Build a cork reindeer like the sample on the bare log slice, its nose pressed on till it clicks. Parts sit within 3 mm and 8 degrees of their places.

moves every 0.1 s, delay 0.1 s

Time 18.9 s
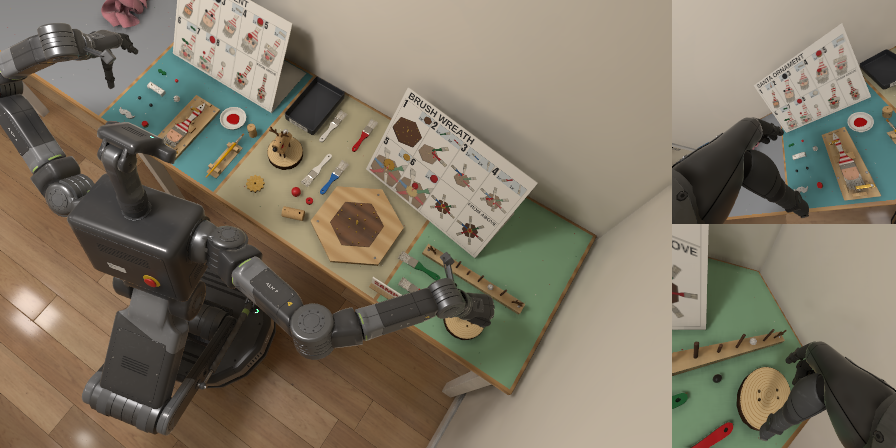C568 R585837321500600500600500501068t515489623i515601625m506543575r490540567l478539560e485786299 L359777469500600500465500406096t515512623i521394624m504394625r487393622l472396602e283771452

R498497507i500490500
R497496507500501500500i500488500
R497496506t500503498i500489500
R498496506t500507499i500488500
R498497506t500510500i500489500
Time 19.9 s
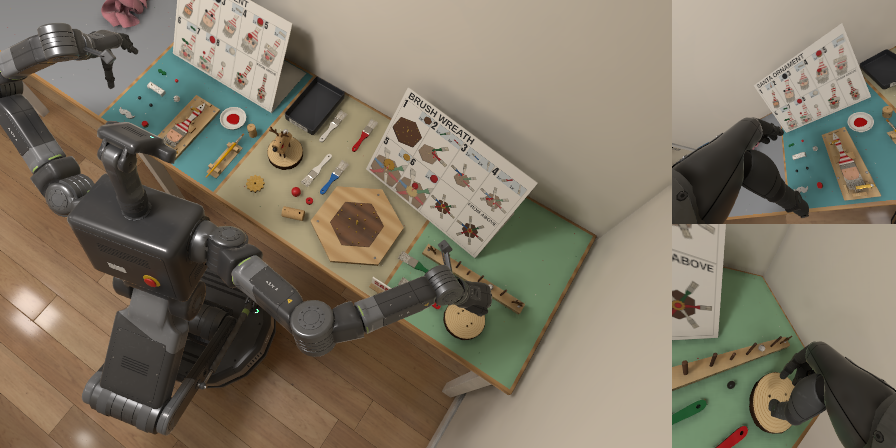C568 R584835328500600500600500499019t515521625i515567626m506543574r490540567l478539560e486784300 L359777469500600500465500406096t515512623i521394624m504394625r487393622l472396602e283771452

R498497507t500502500i499500500m500501500r500500499l501500500
R498496506500501499500t500503499i500498499
R497496506t500510498i501492498m500500498r500500498l500500498
R497496506t500501500i500503500m500500501r500500501l500500501
R498497507i499506501m500500501r500500501l500500501
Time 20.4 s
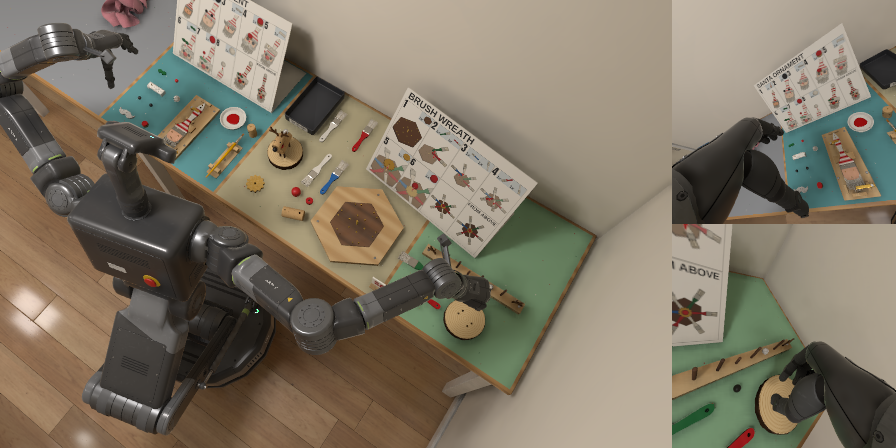C568 R583834331500600500600500498011t515527624i516563625m506544574r490540566l479539559e486783301 L359777469500600500465500406096t515512623i521394624m504394625r487393622l472396602e283771452

R498497507
R498497507500501500500
R498496506
R498497506
R498497506
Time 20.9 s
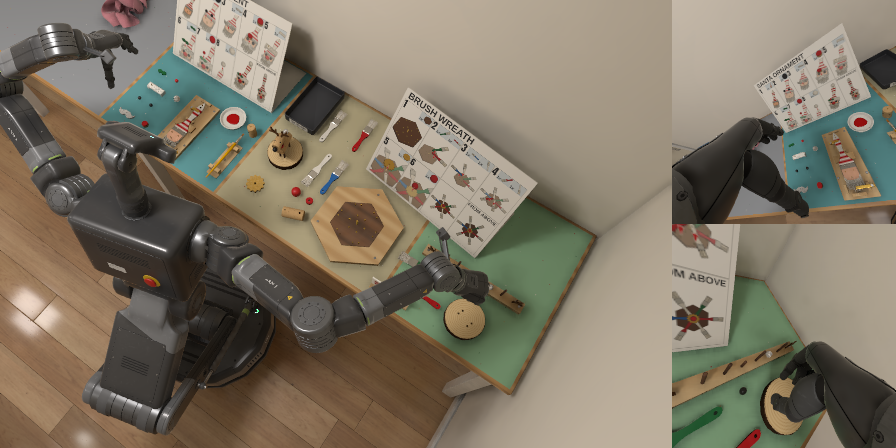C568 R582833335501600500600499497013t515527624i515566625m506544575r490540566l479539560e486782302 L359777469500600500465500406096t515512623i521394624m504394625r487393622l472396602e283771452

R498497507
R498496507500501500500
R497496507
R497497507
R498497506
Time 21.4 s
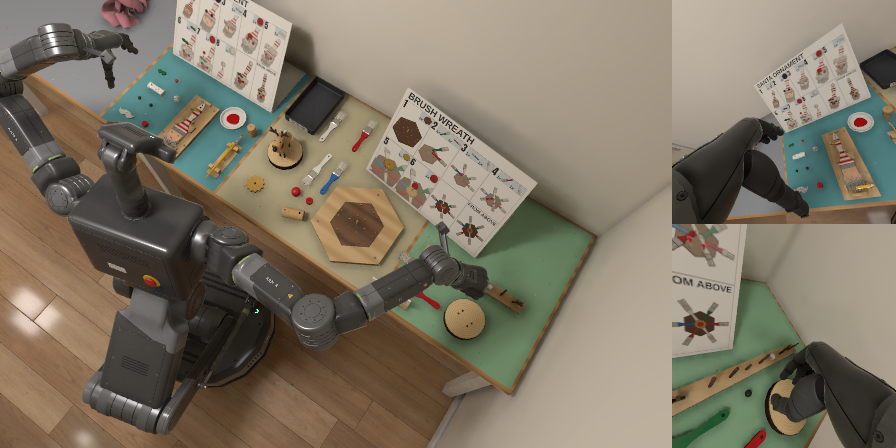C568 R582832338500600500600500496013t515527624i515566625m506544575r490540566l479539560e487781303 L359777469500600500465500406096t515512623i521394624m504394625r487393622l472396602e283771452

R498497506
R498496506500501500500
R498496506
R498496506
R498497506
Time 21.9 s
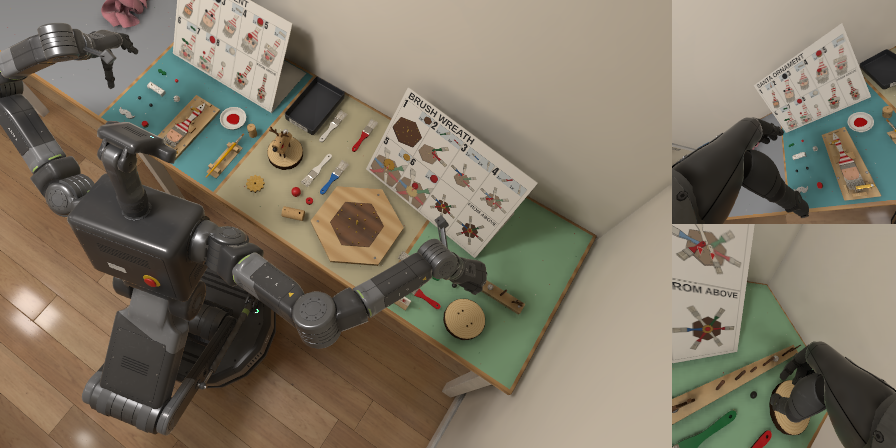C568 R581831342500600500600500495013t515527624i515566625m506544575r490540566l479539560e487781304 L359777469500600500465500406096t515512623i521394624m504394625r487393622l472396602e283771452

hold
hold
hold
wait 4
R499507500500501500500
R499516500
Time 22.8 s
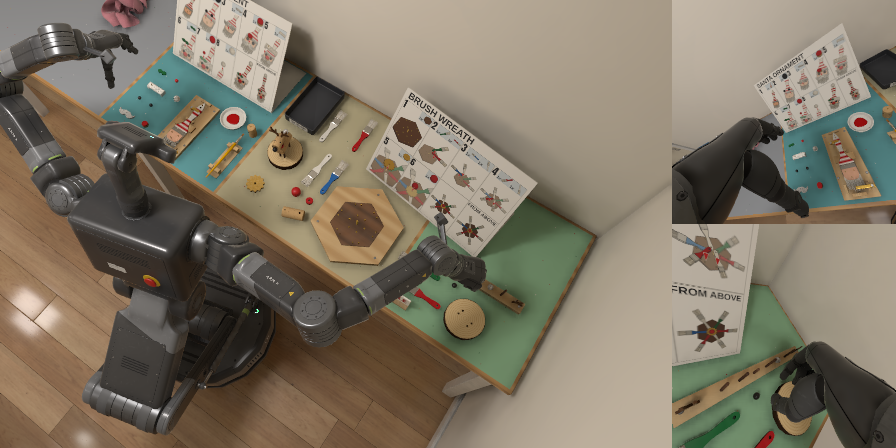C568 R581830343500600500600500495013t515527624i515566625m506544575r490540566l479539560e488781305 L359777469500600500465500406096t515512623i521394624m504394625r487393622l472396602e283771452

R498527500500502500500
R498532499500502500500
R499528500
R499519500
R499509500
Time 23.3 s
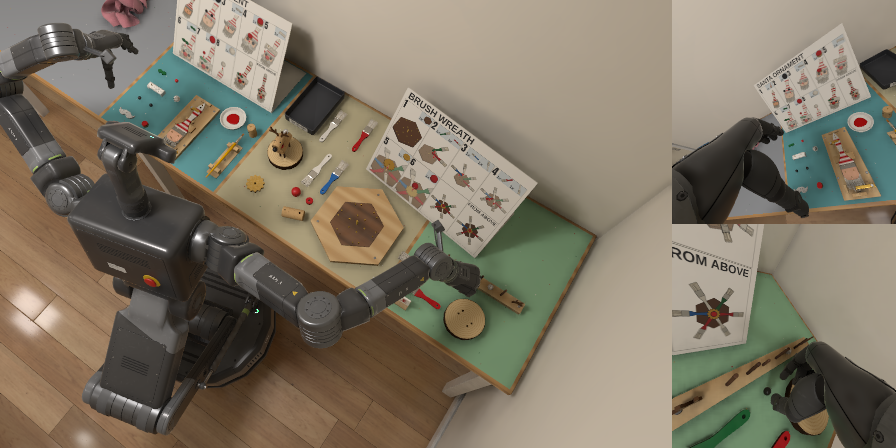C568 R581844343500600500600500492013t515527624i515566625m506544575r490540566l479539560e489783305 L359777469500600500465500406096t515512623i521394624m504394625r487393622l472396602e283771452

hold
R499499500
hold
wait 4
R499505500
R499512500
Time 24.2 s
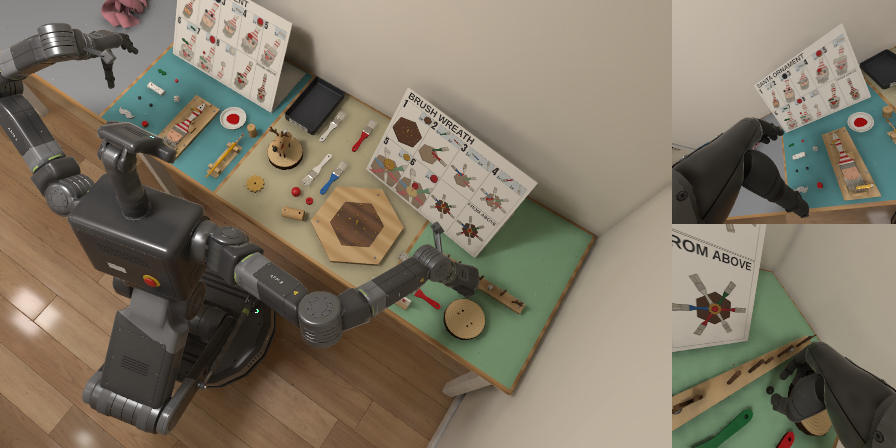C568 R581846343500600500600500492013t515527624i515566625m506544575r490540566l479539560e489783305 L359777469500600500465500406096t515512623i521394624m504394625r487393622l472396602e283771452

R499515500
R499513500
R499507501
hold
hold
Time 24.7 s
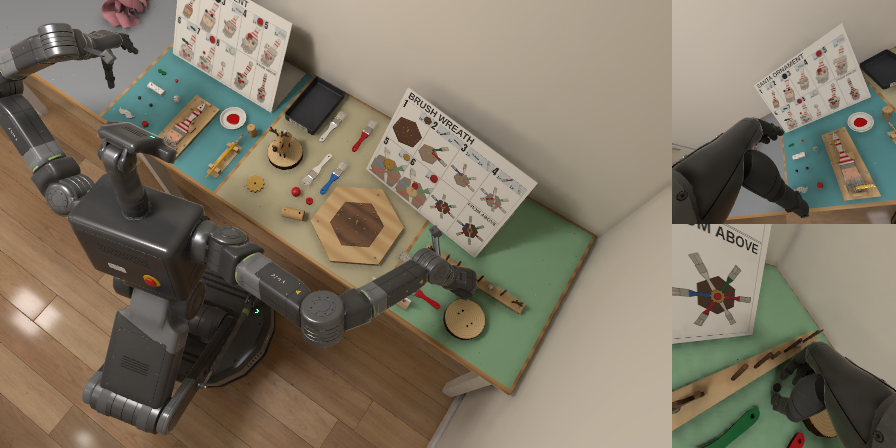C568 R581852343500600500600500492013t515527624i515566625m506544575r490540566l479539560e490785305 L359777469500600500465500406096t515512623i521394624m504394625r487393622l472396602e283771452

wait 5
R499500499
R500502499
R500503500
R499502500
hold
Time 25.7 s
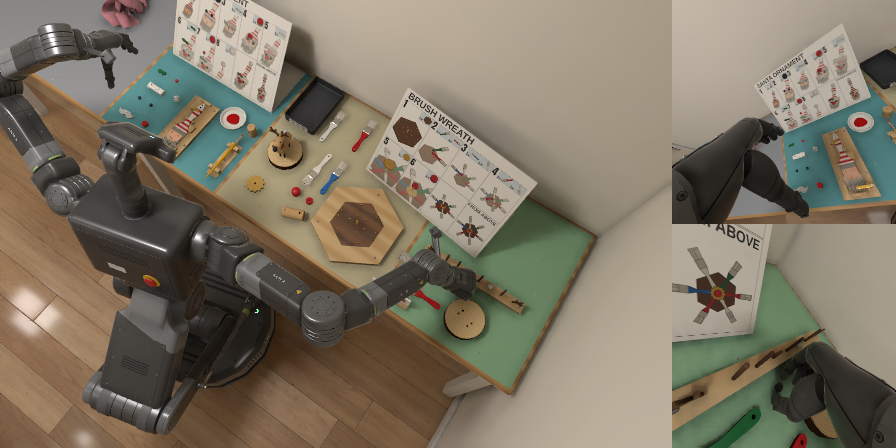C568 R581854343500600500600500492013t515527624i515566625m506544575r490540566l479539560e490785305 L359777469500600500465500406096t515512623i521394624m504394625r487393622l472396602e283771452

hold
R499500500t500505499i500495499m500500499r500500499l500500499
Rt500509498i501491498m500500497r500500497l500500497
Rt501511497i502489497l501500497
Rt500500501i500499501m500500501r500500501l500500501
R499499500t499496501i499504501
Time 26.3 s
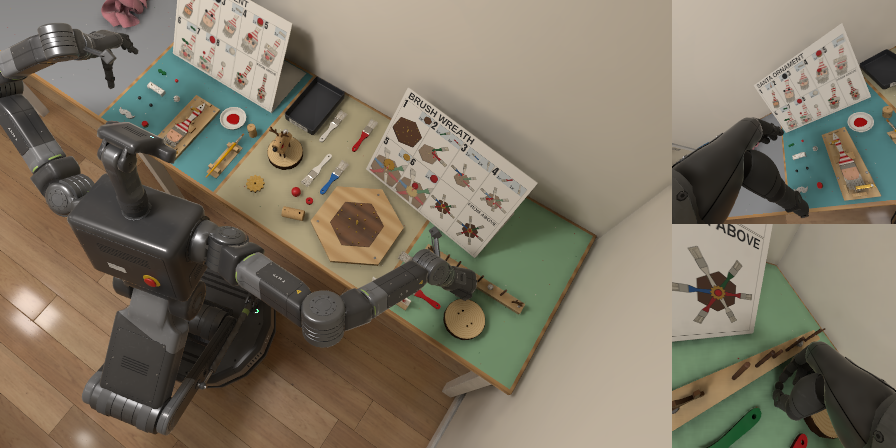C568 R581854343500600500600500492003t515534622i516560624m506544572r490540564l479539557e490785305 L359777469500600500465500406096t515512623i521394624m504394625r487393622l472396602e284771452

Rt500500501i500501500m500500499r500501500l500501500
Rt500503500i500498500m500500497r500500497l501500497
Ri500497500r500500497l501500497
Rt500504499m500500497r500500497l500500498
Rt500505499i500497499m500500497r500500497l500501498
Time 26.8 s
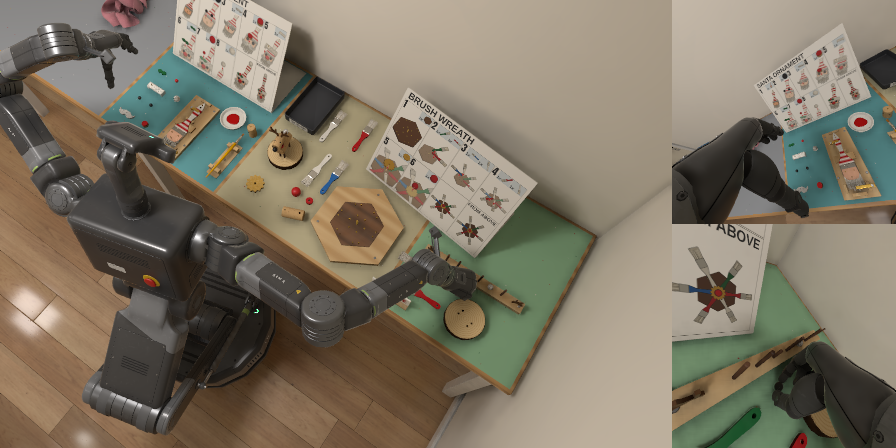C568 R581854343500600500600500492005t515532624i516560624m506544571r490540563l479539557e490785306 L359777469500600500465500406096t515512623i521394624m504394625r487393622l472396602e284771452

Rm500500497r500501498
Rm500500497r500501498l500501498
R499498500
R499490500r499501499
R499479500
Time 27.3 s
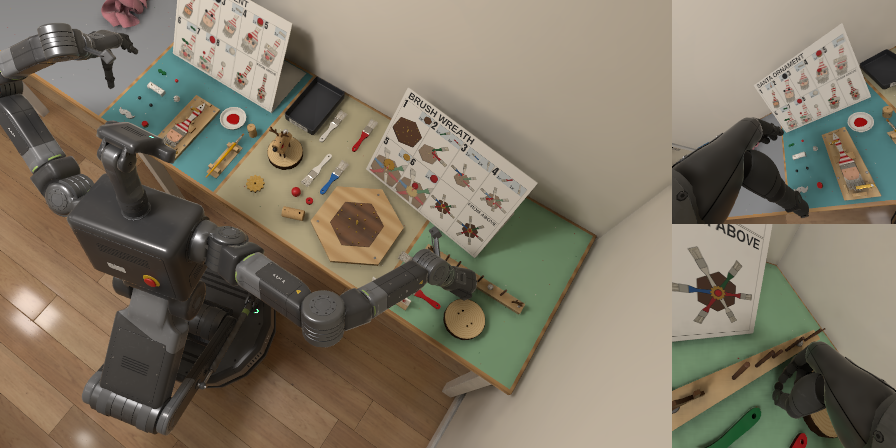C568 R581854343500600500600500492003t515533624i516559624m506544567r490541560l478541554e490785306 L359777469500600500465500406096t515512623i521394624m504394625r487393622l472396602e284771452

R499469500
R499467500
R499467499
R499467500
R499466501
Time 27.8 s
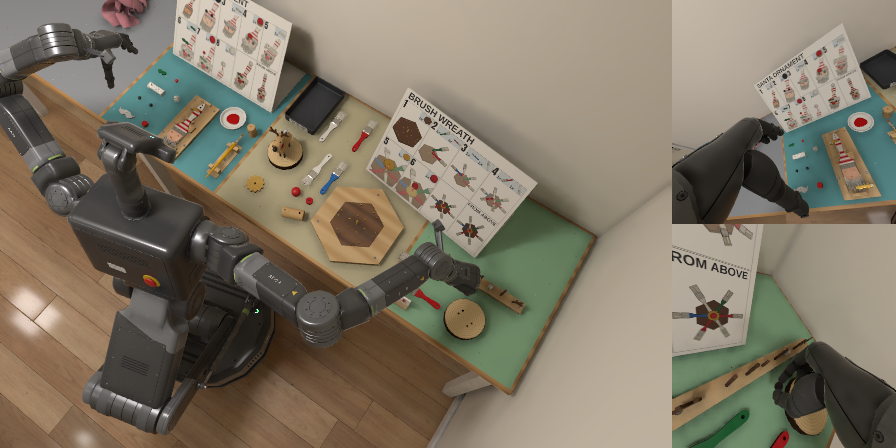C568 R581841343500600500600500492003t515534624i516559624m506544566r490542559l478541553e488782305 L359777469500600500465500406096t515512623i521394624m504394625r487393622l472396602e283771452

R498466505500499500500
R495467515500496500500
R491472527500493500500
R486483542500489500500
R483492552500486500500
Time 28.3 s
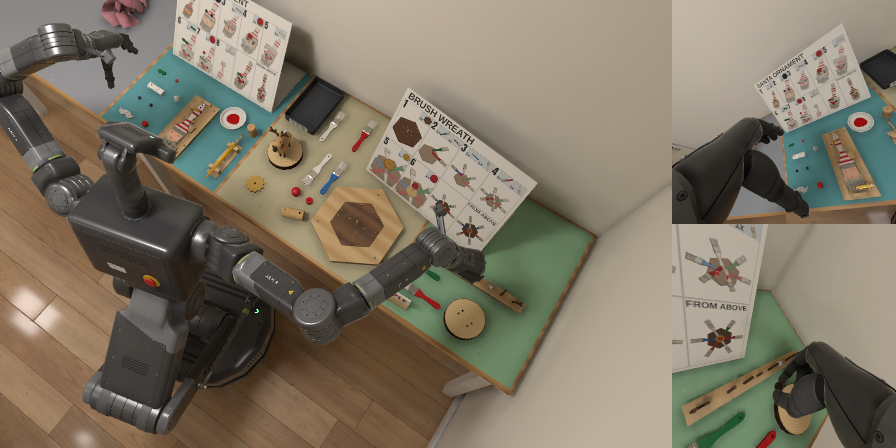C568 R580826347500600500600500496003t515534624i516559624m506544566r490542559l478541553e488779306 L359777469500600500465500406096t515512623i521394624m504394625r487393622l472396602e283771452

R482498558500484500500
R481499558500484500500
R479499556500484500500
R475499554500483500500
R470499550501483500500e509505511
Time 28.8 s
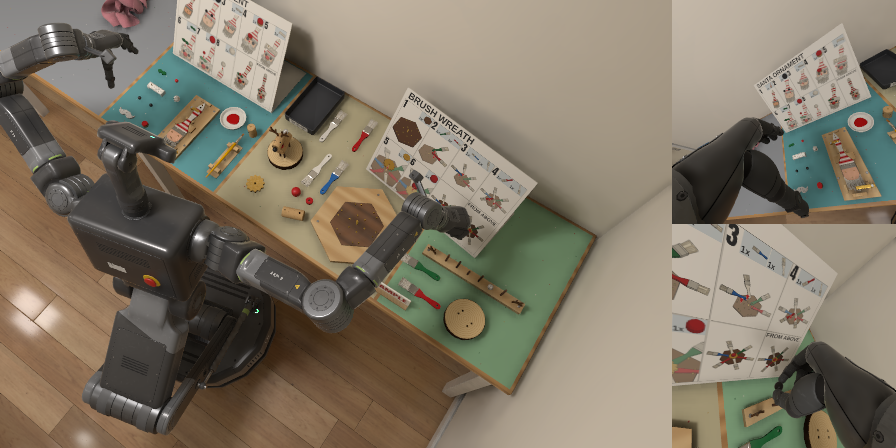C568 R572823374500600499598500521003t515534624i516559624m506544566r490542559l478541553e494782312 L359777469500600500465500406096t515512623i521394624m504394625r487393622l472396602e284771452

R464499548501482500500
R459498544501482500500
R456498541500482500500
R454498539500482500500
R453499538501481500500
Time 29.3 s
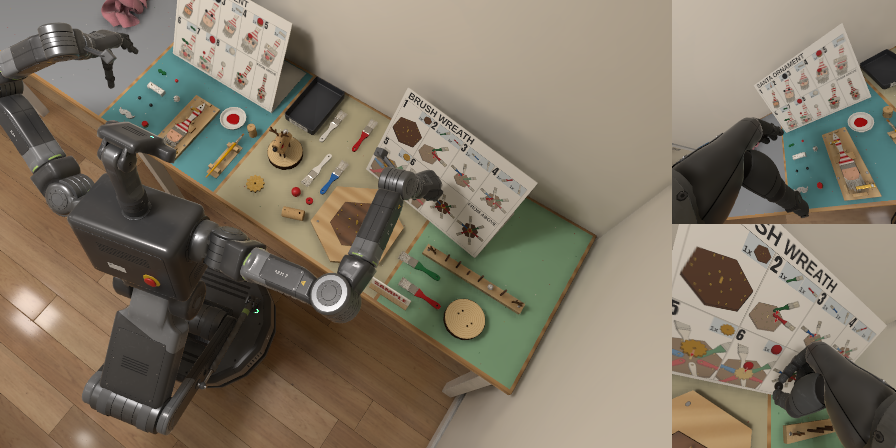C568 R553823401500600499585500552003t515534624i516559624m506544566r490542559l478541553e498785317 L359777469500600500465500406096t515512623i521394624m504394625r487393622l472396602e283771452

R454499538501481501500
R453499539500481501500e513514519
R455499538500482500500e511507522
R455498537501482500500e506492522
R454498538501482501500
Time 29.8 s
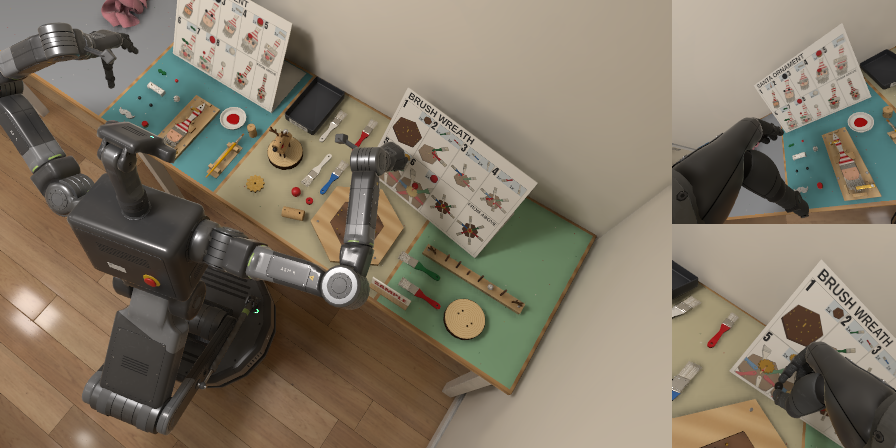C568 R529823421501600499564500577003t515534624i516559624m506544566r490542559l478541553e503790325 L359777469500600500465500406096t515512623i521394624m504394625r487393622l472396602e284770452

R453497539501481501500
R452498539501481500500
R453498539501482500500
R453498539501482501500
R454498539501481501500
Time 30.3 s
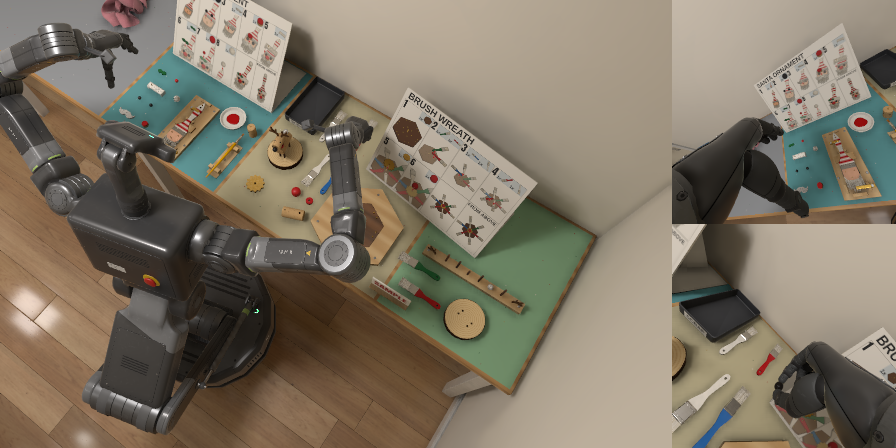C568 R509823438501600499539500592003t515534624i516559624m506544566r490542559l478541553e502775339 L359777469500600500465500406096t515512623i521394624m504394625r487393622l472396602e284770452

R453498538501481501500
R453498536501482500500
R451498533501482500500
R448498529501482500500
R445498521501483501500
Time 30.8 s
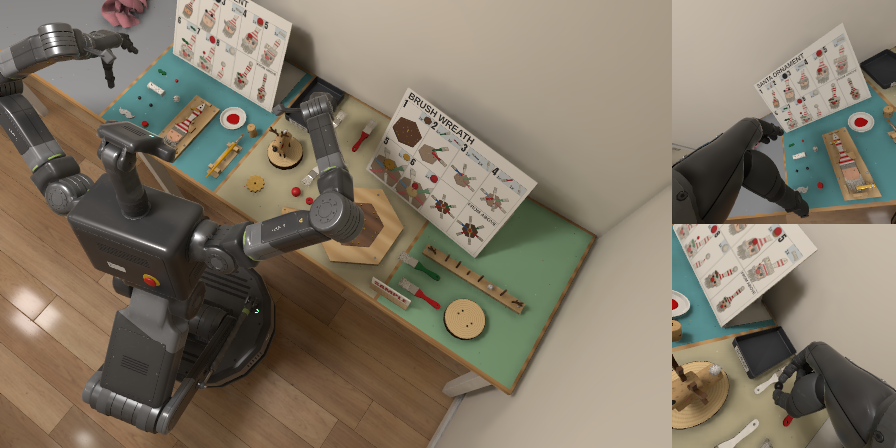C568 R485823458501600499507501600003t515534624i516559624m506544566r490542559l478541553e498765359 L359777469500600500465500406096t515512623i521394624m504394625r487393622l472396602e283770452

R442498516501484501500
R441499511501484501500
R440499509501484500500e491499529
R441500508501485500500e494507531
R444504507500486500500e497514534
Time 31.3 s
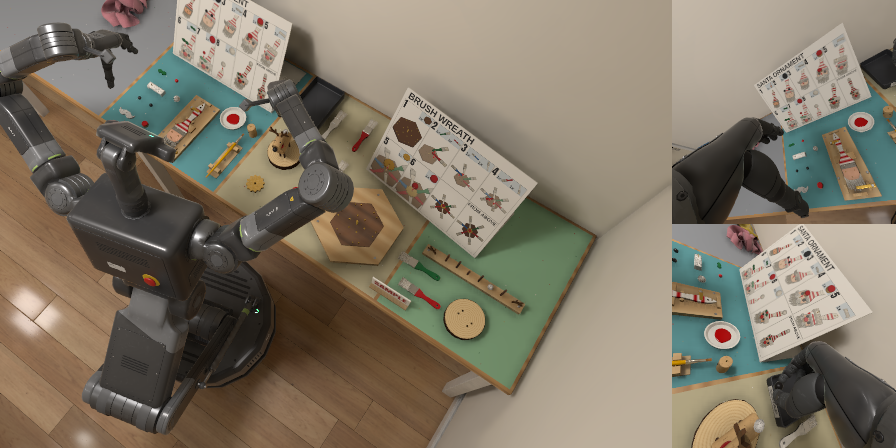C568 R453823468501600500475500597003t515534624i516559624m506544566r490542559l478541553e492761374 L359777469500600500465500406096t515512623i521394624m504394625r487393622l472396602e283770452

R456515505500488501500e500520532
R468526503500491501500e503523527
R484530501e504520518
R494525500
R499514499
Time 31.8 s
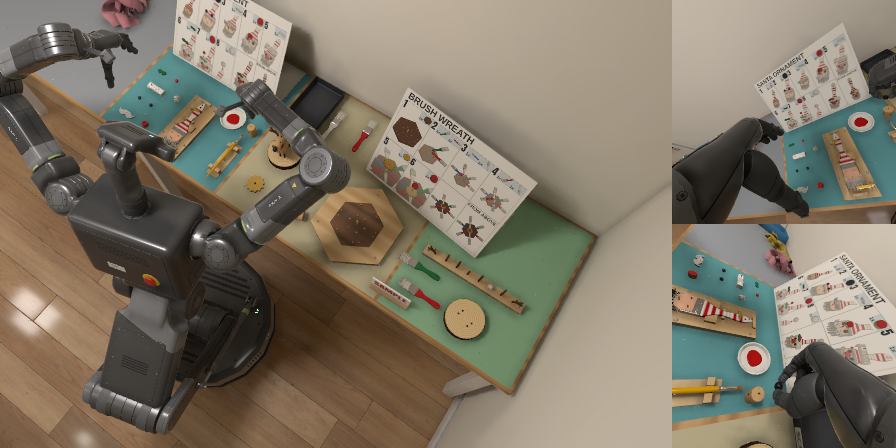C568 R433832471501600499458501591003t515534624i516559624m506544566r490542559l478541553e492770388 L359777470500600500465500406096t515512623i521394624m504394625r487393622l472396602e284771452

hold
hold
hold
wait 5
R501499498
hold
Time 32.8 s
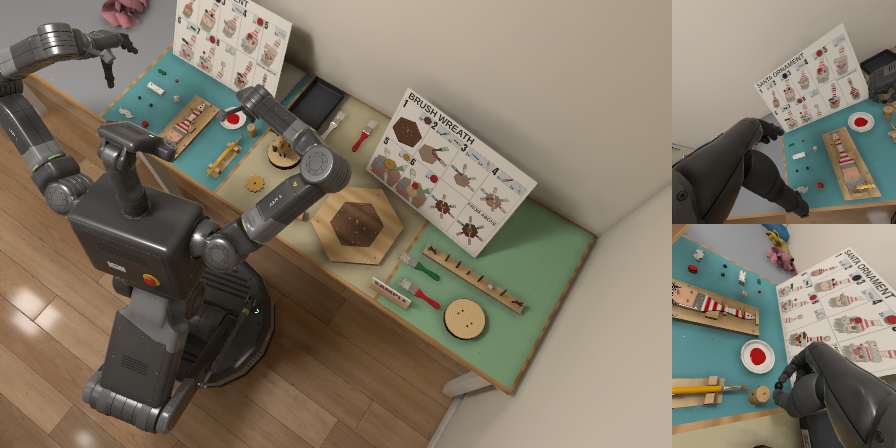C568 R433836471500600500458500591003t515534624i516559624m506544566r490542559l478541553e492771389 L359777469500600500465500406096t515512623i521394624m504394625r487393622l472396602e283771452

hold
hold
R500503496
R499507492
R499509490
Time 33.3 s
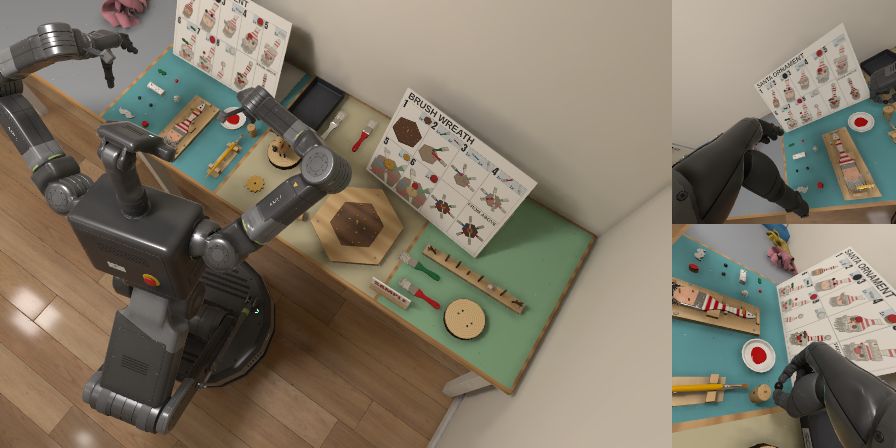C568 R433837470500600500458500591003t515534624i516559624m506544566r490542559l478541553e492771389 L359777469500600500465500406096t515512623i521394624m504394625r487393622l472396602e283771452

R498508491
hold
hold
R500499499
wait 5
R500501500501500500500
